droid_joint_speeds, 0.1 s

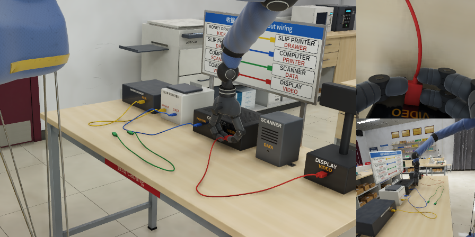R joints 80 42 -113 94 -58 -13 53, 751 -294 835, 8 0 -100, 4 100 0, 11, tips 0 -20 159, 15 11 161, -15 16 160. Torso joints 888. Base. Camera -562 -1204 1426, 72 63 -31, 67 -74 4

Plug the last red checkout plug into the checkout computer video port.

[0.01, 0.02, -0.01, 0.05, 0.00, -0.02, 0.02, 1.00, 0.000, 0.000, 0.000, 0.000, 0.000, 0.000, 0.000, 0.000, 0.000, -0.003, 0.000, 0.000, 0.00]
